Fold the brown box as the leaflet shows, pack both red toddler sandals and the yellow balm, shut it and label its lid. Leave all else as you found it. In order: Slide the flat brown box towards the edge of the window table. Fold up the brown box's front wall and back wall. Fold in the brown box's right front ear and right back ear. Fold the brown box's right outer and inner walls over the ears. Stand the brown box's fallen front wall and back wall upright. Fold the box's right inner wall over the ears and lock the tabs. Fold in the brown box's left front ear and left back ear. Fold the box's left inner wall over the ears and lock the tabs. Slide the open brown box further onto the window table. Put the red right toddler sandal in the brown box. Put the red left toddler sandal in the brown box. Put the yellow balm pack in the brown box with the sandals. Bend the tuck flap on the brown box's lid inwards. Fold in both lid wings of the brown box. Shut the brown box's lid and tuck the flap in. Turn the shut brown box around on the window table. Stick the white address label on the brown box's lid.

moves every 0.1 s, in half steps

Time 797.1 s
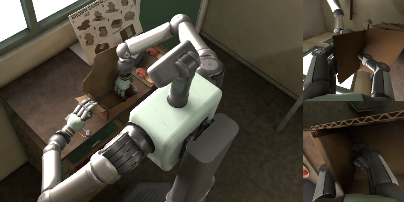C554 R491868528500600499432499427005t500481644i523502645m500504646r477505645e552765553 L456834484561477576514597518017t500521642i523471646m500486645r477486646e432809360

L495514491497500503500t500518502i500488500m500478500r500482500
L495514491497500503500t500523502i500487501m500473500r500478500
L495514491497500503500t500524500i500487500m500482500r500474498
L495514491497500503500t500525499i500487500m500488501r500482500
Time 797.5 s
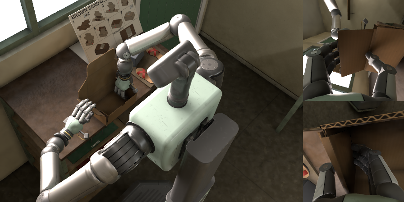C554 R491868528501600499432500427004t500482644i523502645m500504646r477505646e552765553 L454837483561480576512598516063t500542645i523457647m500460646r477463646e431808360

L496514493497500503500t500523498i500488500m500492501
Rt500522490i500489495 L498514491497500503500t500522497i500488500m500492501r500493501
R501498499500498500500t500511496i500495498m500496498r500495498 L499510493497500503500i500492500r500496501
R500496497500496500500t500499500i500499500m500499500r500499500 Lt500508499i500497500m500496500
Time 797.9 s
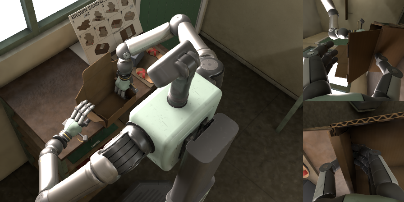C554 R491868528501600499433500426005t500482644i523503646m500505646r477506646e552765553 L453840481562483577510599513098t500567642i523443647m500451647r477450647e431807359

R499496499500496500500i500500499m500501500r500501500 Lt500501500
R499496499500496500500t500499500i500500499 Lt500496501i500502500
R500496497500494500500i500501500m500501500r500501500 Lt500493502i500503500
R500496497t500499500i500502500m500502500r500502500 Lt500491502i500503500
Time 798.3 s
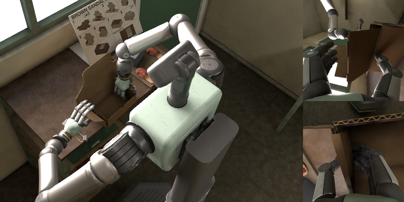C554 R491868528501600499435500424008t500479644i523504645m500505646r477506646e552764553 L453840481562483577510599513098t500565643i523444647m500450647r477449647e431807359

R500496497500496500500t500495500i500507500m500506500r500506500 Lt500490502i500503500
R500496497500494500500t500490500i500515500m500513500r500514500 Lt500490502i500503500
R499496496501496499500t500485500i500516500m500515500r500516500e487492498 Lt500491501i500503500
R497498494t500484500i500517501m500516501r500517501 Lt500493501i500503500
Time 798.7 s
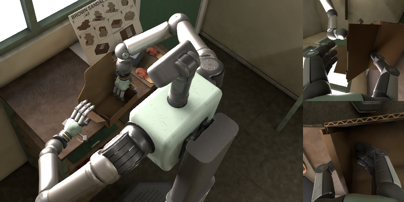C554 R490867527501600500438501422026t500471645i523515646m500515646r477517646e550763553 L453840481562483577510599513088t500556645i523447647m500450647r477449647e431807359

R496498493504500499500t500484500i500518501m500518501r500516501 Lt500494501
R498498491506500497500t500487500i500516501m500516500r500514500 Lt500496500
R496498493t500493500
R497500494503500497500
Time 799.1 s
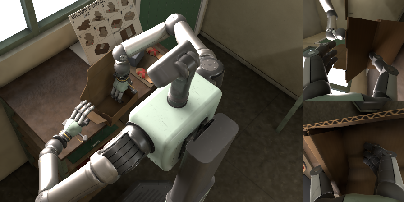C554 R489867526503600502438504422060t500456645i523533647m500533647r477534647e547763552 L453840481562483577510599513083t500551645i523449647m500450647r477449647e431807359

R497500494504500496500t500499500 Lt500499500
R496500493504500496500t500502500i500499500m500499500r500499500e473492492 Lt500501500
R497502494t500507500i500496500m500496500r500496500e478490493
R499508496e486488497 Lt500501500
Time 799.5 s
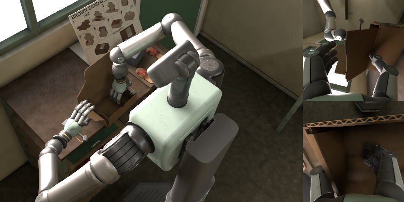C554 R488868525505600505438507422058t500458645i523533647m500533646r477533646e543762550 L453840481562483577510599513084t500551645i523449647m500450647r477449647e431806359

R503510497 Lt500501500
R504512499t500506500i500497500m500497500r500498500 Lt500502500
R503514497r500498500
Rt500507499i500498500m500498500r500498500
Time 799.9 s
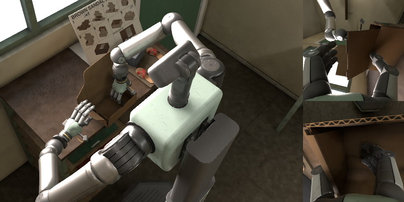C554 R488868525504600504438506422051t500459645i523528646m500528645r477528645e542761550 L453840481562483577510599513085t500553645i523449647m500450647r477449647e431806359

Rt500505500i500500501r500500501
Rt500504500i500502501m500502501r500502501
Rt500502500i500504501
Rt500501500m500504501r500504501 L497492494
R503512497 L492482488499500501500
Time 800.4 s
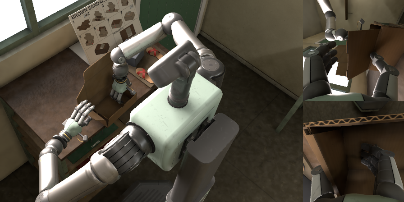C554 R488868525504600504438506422050t500459645i523527645m500527645r477527645e542761550 L452840480562483577510599513086t500554645i523449647m500450647r477449647e431806359

R503514497t500501500 L487476482497500503500
R506516497 L488476481497500503500
Rt500501500i500503501 L496476490
L505472506503500497500
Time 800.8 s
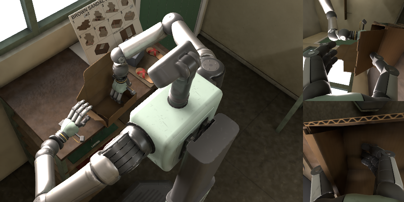C554 R488868525504600504438505422052t500459645i523527645m500528645r477528645e543761550 L450835477562486577509599511086t500554645i523449647m500450647r477449647e429802354

L512472516506500495500
L519470521510500493500t500497501
Rr500504502 L520476522509500495500t500495501i500503500m500503500r500504500
Ri500504502 L523490525506500495500i500507500m500507500r500507500
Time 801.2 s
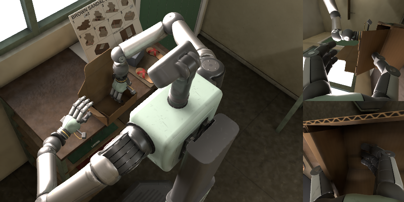C554 R488868526503600504437505422052t500458645i523526645m500527645r477527645e543761551 L452830480561481577511598515091t500559644i523449647m500450647r477450647e430804355

L524498527506500495500t500495501i500510500m500510500r500510500
L524502527507502493500i500512500m500511500r500511500
L521502526i500512500m500512500r500512500
L521502526507500496500i500512500m500512500r500512500
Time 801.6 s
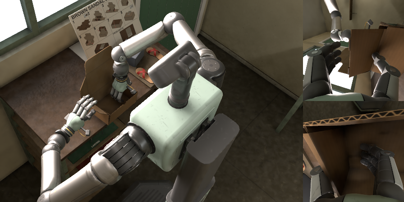C554 R488868526503600503438505422051t500458645i523525645m500526645r477526645e544761551 L456831484561477576514597517079t500559644i523462647m500462647r477461647e432808360

L521502526507500496500i500512500m500512500r500512500
L523506525506500495500i500512500m500512500r500512500
L518504516i500512500m500511500r500512500
Lt500489499i500502499m500503499r500502499
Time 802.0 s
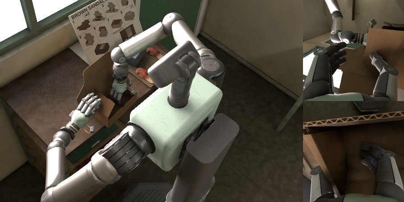C554 R488868525504600504438505422053t500458645i523527645m500528645r477528645e543761551 L460832489560473575517596521059t500552645i523475647m500475647r477475647e434812364

L501502501t500478498i500505498m500505498r500505498
Lt500469495i500509496m500509496r500509496
Lt500472495i500512497m500512497r500512497
Lt500478494i500513497m500513497r500513497
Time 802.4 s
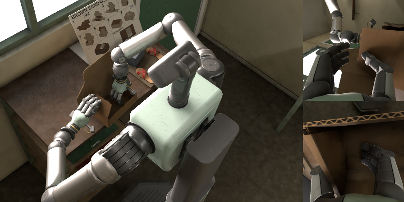C554 R488868525504600504438505422053t500458645i523527645m500528645r477528645e543761550 L460832489560473575517596521024t500526642i523484644m500484644r477484644e434812364

Lt500485496r500509499
Lt500490497i500505499m500505499
Lt500496500i500500501m500500501r500500501
Lt500510507i500489504m500488504r500488504
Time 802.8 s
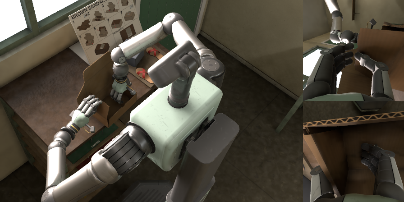C554 R488868525504600504438505422053t500458645i523527645m500529645r477528645e543761550 L460832489560473575517596521001t500511638i523491642m500492642r477492643e434812364

Lt500514508
Lt500515508
Lt500512505r500496501
L499500501
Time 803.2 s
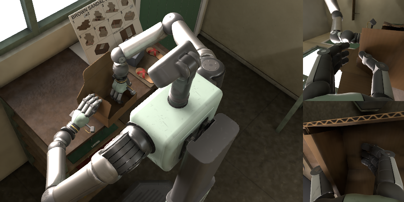C554 R488868525504600504438505422053t500458645i523527645m500529645r477528645e543761551 L460832489560473575517596521026t500524646i523481646m500481646r477481647e434812364

hold
Lt500502500
Lt500500499
Lt500498499
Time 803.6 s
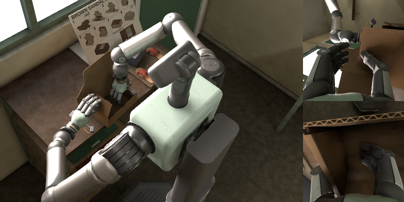C554 R488868525504600504438505422053t500458645i523527645m500529645r477528645e543761550 L460832490560473575517596521029t500527647i523481646m500480646r477480647e434812365

L501502499499500501500t500497499
L501510499490500509500t500497499
L500518500479500516500t500497499
L497522500476500519500t500497499
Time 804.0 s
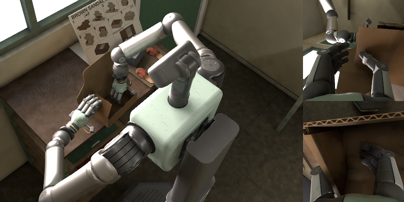C554 R488868525504600504438505422053t500458645i523527645m500529645r477528645e543761550 L460835489562483577511598514026t500524646i523481646m500480646r477480647e432809363

L499524499476500519500
L501524499476500519500e473468495
L501524499475500520500
L499526499474500521500
